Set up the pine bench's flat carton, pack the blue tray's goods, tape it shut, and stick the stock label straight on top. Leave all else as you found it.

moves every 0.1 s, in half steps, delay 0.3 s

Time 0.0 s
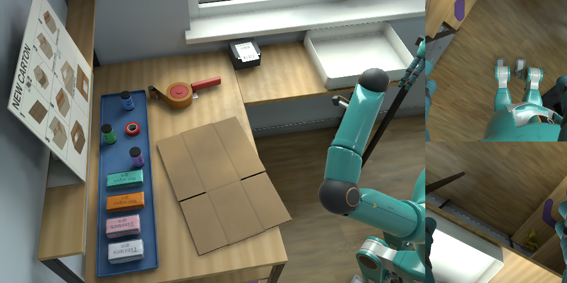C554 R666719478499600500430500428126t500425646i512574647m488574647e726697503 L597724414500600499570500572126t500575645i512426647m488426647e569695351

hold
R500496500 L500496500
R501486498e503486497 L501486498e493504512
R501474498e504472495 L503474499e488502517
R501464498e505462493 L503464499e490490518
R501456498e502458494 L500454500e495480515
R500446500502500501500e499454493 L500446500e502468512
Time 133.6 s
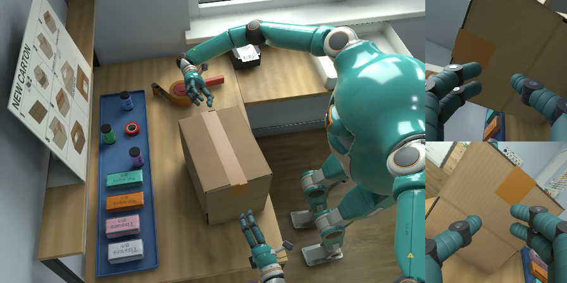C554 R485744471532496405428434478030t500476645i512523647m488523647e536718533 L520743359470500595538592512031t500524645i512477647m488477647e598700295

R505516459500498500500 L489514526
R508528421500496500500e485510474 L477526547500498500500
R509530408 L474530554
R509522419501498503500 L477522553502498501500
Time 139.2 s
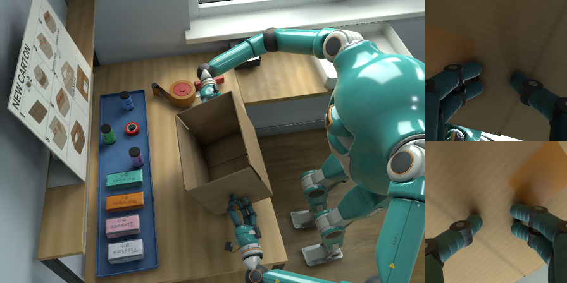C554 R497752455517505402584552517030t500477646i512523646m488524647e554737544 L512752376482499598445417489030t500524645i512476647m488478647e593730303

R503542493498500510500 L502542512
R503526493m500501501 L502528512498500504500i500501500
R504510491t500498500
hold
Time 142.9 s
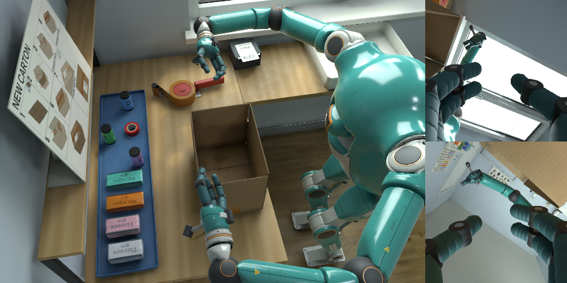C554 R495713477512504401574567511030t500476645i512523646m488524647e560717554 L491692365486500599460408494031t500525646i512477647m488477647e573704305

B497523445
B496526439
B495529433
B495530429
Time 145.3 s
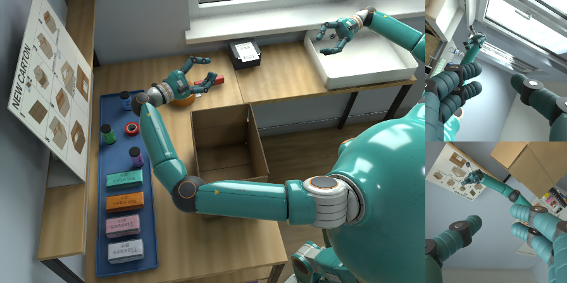C554 R593712510419504441546567441030t500476645i512523646m488524647e691717491 L493692459580499561475408532031t500525646i512477647m488477647e480704357

hold
hold
L491500490485498504500t500506500i500494500m500494500
L483502479471496511500t500514500i500486500m500485500
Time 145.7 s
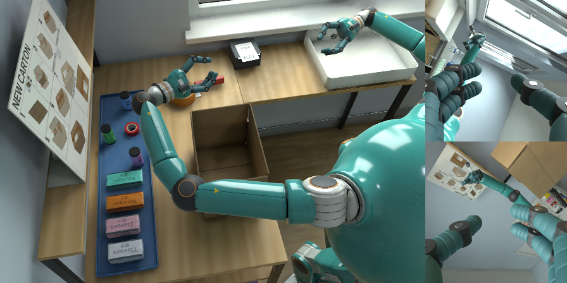C554 R593712510419504441546567441030t500476645i512523646m488524647e692717491 L493692460580499560475408532031t500525646i512477647m488477647e480704358

L481500474466494513500t500520500i500480500m500480500
L483502475464494513500
L482502477464494513500
L480502476466494513500
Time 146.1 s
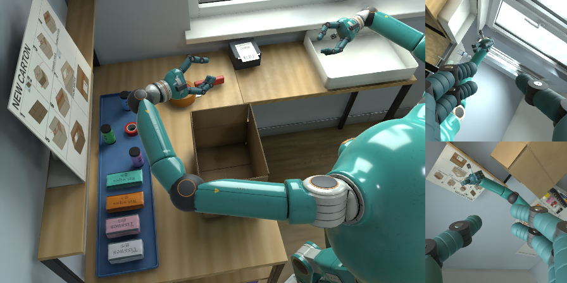C554 R593712510419504441546567441030t500476645i512523646m488524647e692717491 L490693456578515561480414546054t500536646i512465647m488465647e480698355

L480500476466494513500
L483500475466494513500
L483502475464494513500
L480504476464494513500
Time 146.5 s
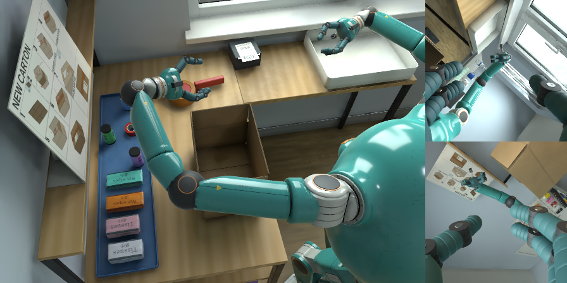C554 R593712510419504441546567441030t500476645i512523646m488524647e692717491 L486694451573535559485425564072t500545646i512456647m488457647e480691354

L481506474466494513500
L480508470466494513500
L480510465466494513500
L477514462466492513500
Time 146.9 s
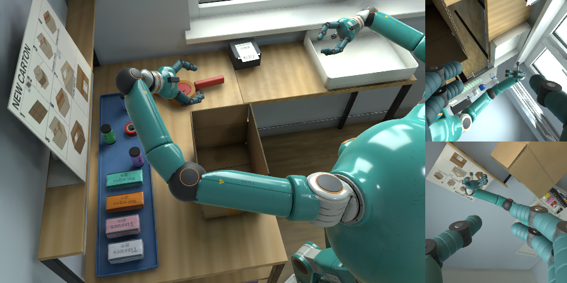C554 R593712510419504441546567441030t500476645i512523646m488524647e692717491 L482695445565559548488446583072t500545646i512456647m488457647e481683356

L473518456467492516500
L472524449469492517500
L470536434470490518500
L464546421472488518500
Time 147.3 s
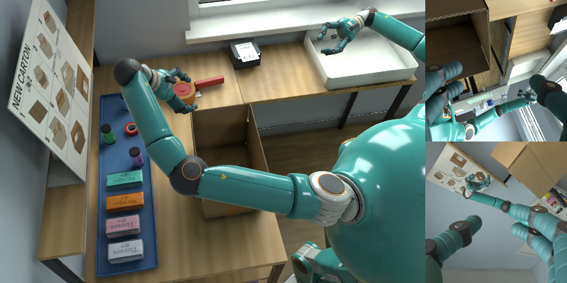C554 R593712510419504441546567441030t500476645i512523646m488524647e692717491 L476699436555576534488467594072t500545646i512456647m488457647e482678356

L463550414476488520500
L463552414478488521500
L465552415479490519500e507496440
L462552416479490519500e510496443
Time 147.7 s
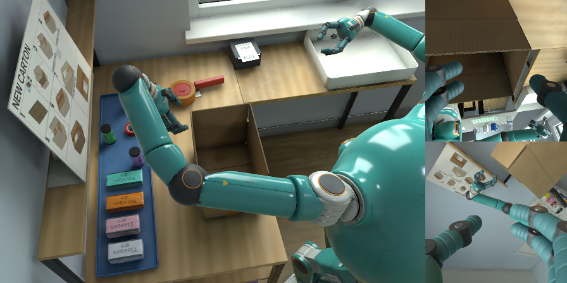C554 R593712510419504441546567441030t500476645i512523646m488524647e692717491 L468708420541589521482485597072t500545646i512456647m488457647e482677346

L461552415480492520500e511498444
L462554416483494519500e513500445
L461552415486496518500e515500445
L460554417488498519500e515500450
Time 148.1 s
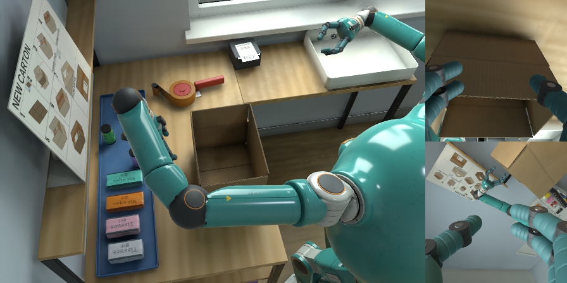C554 R593712510419504441546567441030t500476645i512523646m488524647e692717491 L460720401526596510476497597072t500545646i512456647m488457647e484677333

L459554419492500518500e521494448
L457556418494504519500
L457554418496506518500
L457554418496508518500
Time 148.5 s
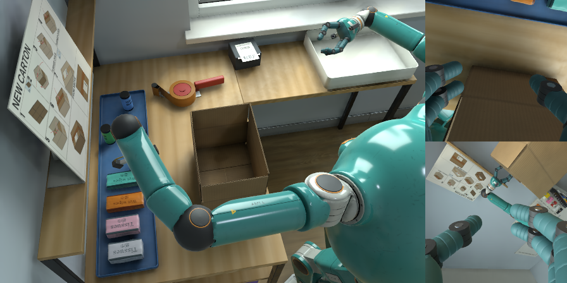C554 R593712510419504441546567441030t500476645i512523646m488524647e692717491 L452731385514599502474501597072t500545646i512456647m488457647e486677324

L455554417496508518500
L455556417496508518500
L456556420498508519500
L458552425499508517500
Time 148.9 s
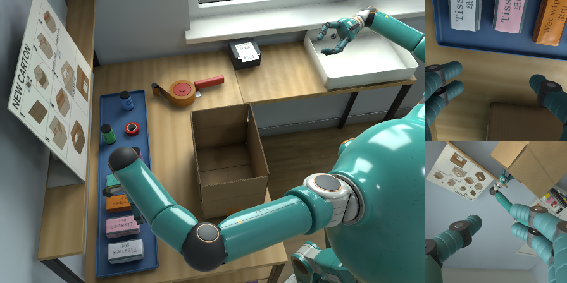C554 R593712510419504441546567441030t500476645i512523646m488524647e692717491 L441745365499600499479501598072t500545646i512456647m488457647e492675312

L475530452498506510500
L492510483498502504500
hold
hold
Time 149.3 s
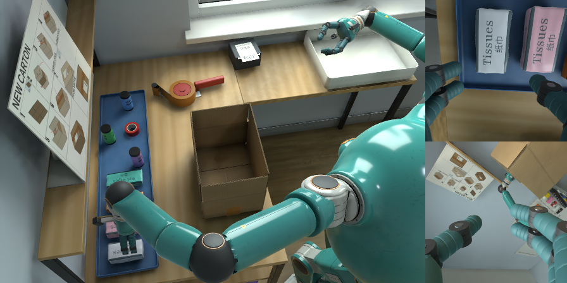C554 R593712510419504441546567441030t500476645i512523646m488524647e692717491 L432755351489599498484500599072t500545646i512456647m488457647e495674308

hold
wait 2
L499500502
hold
hold
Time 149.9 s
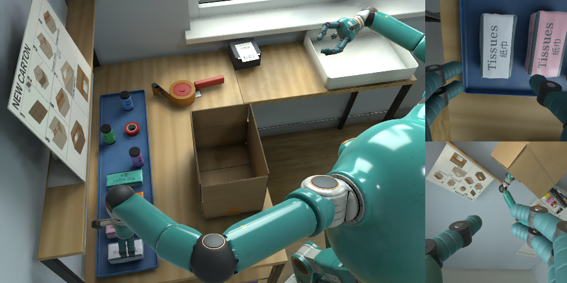C554 R593712510419504441546567441030t500476645i512523646m488524647e692717491 L432755350488599498484500599072t500545646i512456647m488457647e495674307

hold
L490534498500498500500
L480570496
L478582495500498500500
L481572494
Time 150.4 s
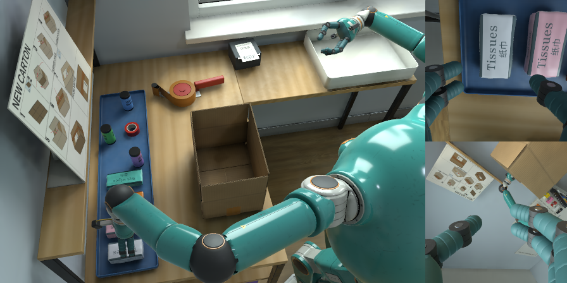C554 R593712510419504441546567441030t500476645i512523646m488524647e692717491 L432756350488599498484500599072t500545646i512456647m488457647e494675308

L487560494
L493548497
L496526498
L498508499
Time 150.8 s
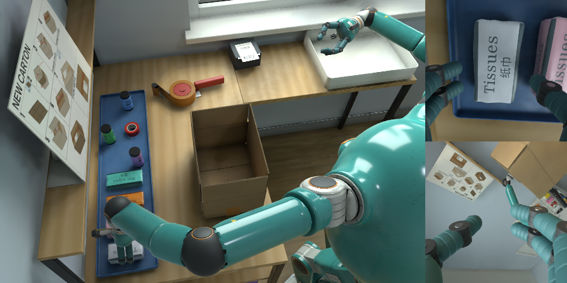C554 R593712510419504441546567441030t500476645i512523646m488524647e692717491 L427772349488599498483500599072t500545646i512456647m488457647e489681314

hold
hold
Lt500496500i500504500m500504500
Lt500489500i500511500m500512500
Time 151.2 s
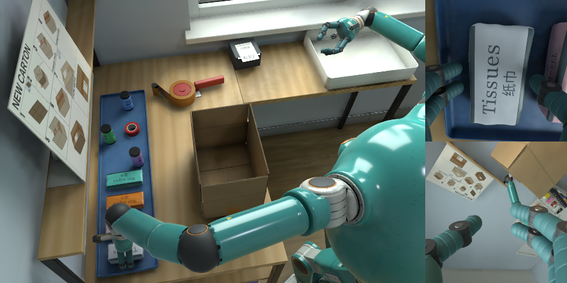C554 R593712510419504441546567441030t500476645i512523646m488524647e692717491 L427777349488599498483500599072t500545646i512456647m488457647e489682315

Lt500489500i500512500m500512500
Lt500489500i500511500m500511500
Lt500496499i500503499m500503500
Lt500492498i500506499m500506499
Lt500489497i500508498m500508498
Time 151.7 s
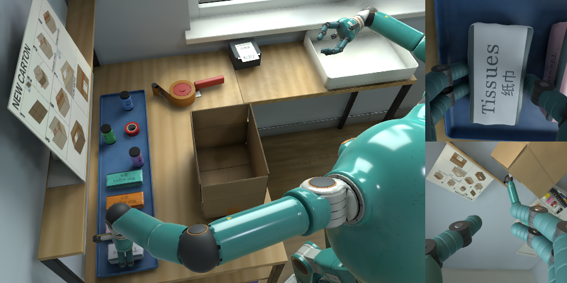C554 R593712510419504441546567441030t500476645i512523646m488524647e692717491 L427777349488599498483500599053t500536646i512466647m488466647e489682315

Lt500490498
Lt500492499i500507499m500507499
Li500506499
Lt500496500i500504500m500504500
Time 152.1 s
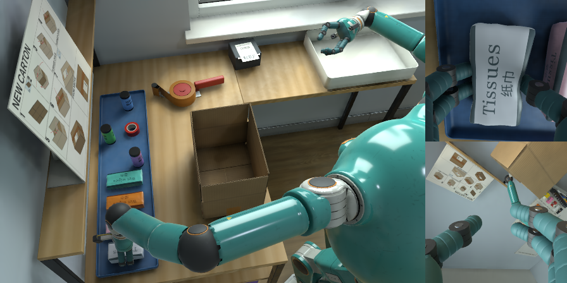C554 R593712510419504441546567441030t500476645i512523646m488524647e692717491 L427777349488599498483500599041t500529644i512471646m488472646e489682315

Lt500497500
Lt500498500i500502500m500502500
Lt500498500i500502500
L502494501t500499500i500501500
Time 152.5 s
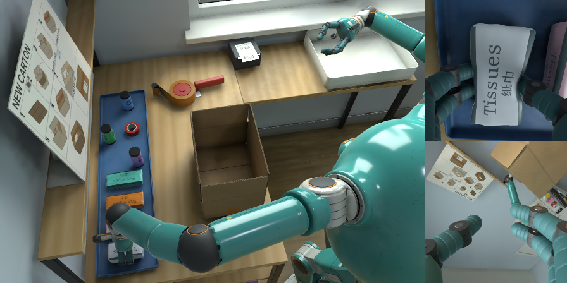C554 R593712510419504441546567441030t500476645i512523646m488524647e692717491 L427777349488599498483500599037t500527645i512473646m488474646e489682315

L509458504m500501500
L518420510
L530408522501498498500i500501500
L539416536t500499500
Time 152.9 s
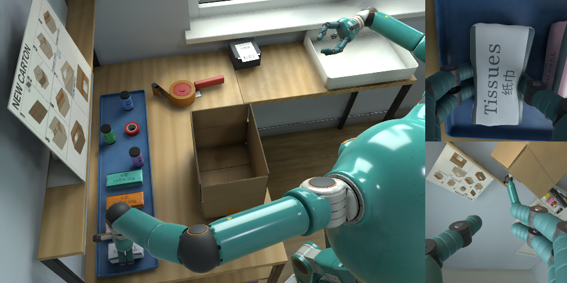C554 R593712510419504441546567441030t500476645i512523646m488524647e692717491 L427774350488599498483500599039t500529646i512473647m488473646e490681314

L542420544502500496500
L545420546500500496500
L545422546500500496500
L545422546501500494500m500501500
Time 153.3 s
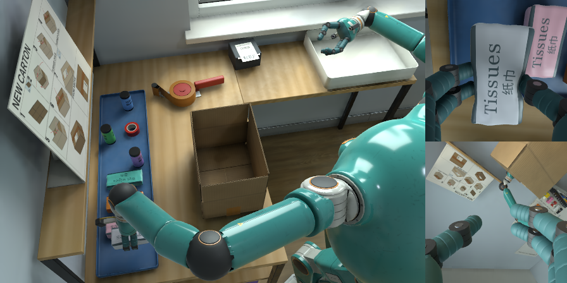C554 R593712510419504441546567441030t500476645i512523646m488524647e692717491 L435754356489599499482499598040t500529646i512472647m488473646e494674308

L545422546
L545422546502500496500
L545422546502500494500
L547424547
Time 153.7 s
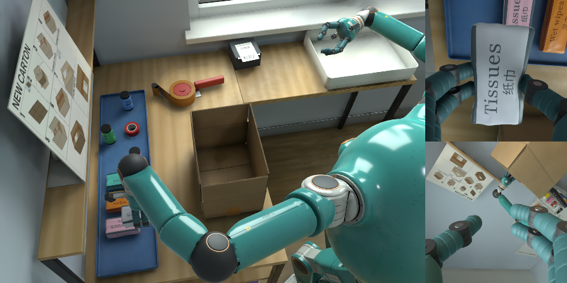C554 R593712510419504441546567441030t500476645i512523646m488524647e692717491 L445737366492600499483500598040t500530646i512472647m488473647e496672308

L557434549500500496500
L567448551500500496500
L578466551500500496500
L586482548502500494500
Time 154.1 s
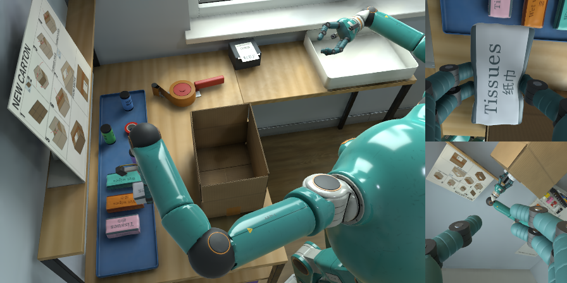C554 R593712510419504441546567441030t500476645i512523646m488524647e692717491 L455722375494600500483499598040t500530646i512472647m488473647e495672309

L588490547
L591494546502500496500
L590496548500500496500e485496535
L590496548
